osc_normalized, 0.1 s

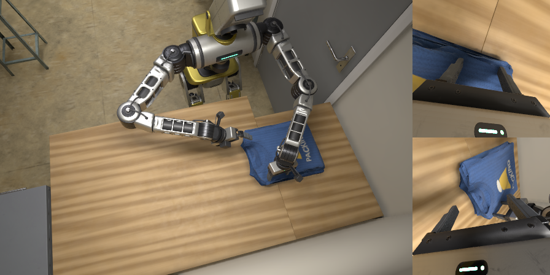R 420 -68 155, 17 68 -71, 24 67 70, 110. L 605 60 62, 18 -1 -98, -3 -100 0, 78. Base. Camera 748 -375 1223, -34 16 -93, 36 93 3

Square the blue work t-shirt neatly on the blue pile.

[0.000, 0.000, 0.000, 0.000, 0.000, 0.000, -1.00, -0.003, -0.013, -0.001, 0.000, 0.000, 0.000, -0.61, 0.000, 0.000, 0.000]
